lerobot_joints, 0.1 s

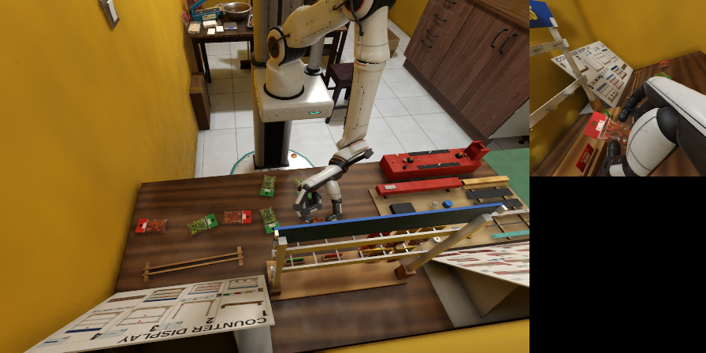R joints -25 47 123 98 -81 78, 640 10 82, 86 -11 -50, -6 -99 12, 23, tips 23 34 155, 24 96 157, 9 63 90, -14 60 80, -31 59 73. Torso joints 573. Base. Camera 940 -200 743, -60 9 -79, 13 99 1
{"j1.pos": -25.3, "j2.pos": 46.8, "j3.pos": 123.3, "j4.pos": 98.5, "j5.pos": -80.8, "j6.pos": 78.3, "grip.pos": 17, "thumb_x.pos": 23.3, "thumb_y.pos": 34.4, "thumb_z.pos": 155.3, "index_x.pos": 23.9, "index_y.pos": 95.5, "index_z.pos": 156.6, "middle_x.pos": 9.3, "middle_y.pos": 62.9, "middle_z.pos": 89.6, "ring_x.pos": -13.9, "ring_y.pos": 60.0, "ring_z.pos": 80.0, "little_x.pos": -31.0, "little_y.pos": 59.5, "little_z.pos": 72.7, "t1.pos": 573.5, "forward.pos": 0.0, "left.pos": 0.0, "turn_left.pos": 0.0}

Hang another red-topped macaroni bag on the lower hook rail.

{"j1.pos": -27.3, "j2.pos": 53.0, "j3.pos": 119.3, "j4.pos": 97.6, "j5.pos": -92.9, "j6.pos": 97.6, "grip.pos": 6, "thumb_x.pos": 24.1, "thumb_y.pos": 41.3, "thumb_z.pos": 153.0, "index_x.pos": 25.2, "index_y.pos": 89.8, "index_z.pos": 155.2, "middle_x.pos": 9.3, "middle_y.pos": 63.2, "middle_z.pos": 89.5, "ring_x.pos": -14.0, "ring_y.pos": 60.6, "ring_z.pos": 79.5, "little_x.pos": -30.5, "little_y.pos": 59.4, "little_z.pos": 72.6, "t1.pos": 573.5, "forward.pos": -0.1, "left.pos": -0.1, "turn_left.pos": 0.0}
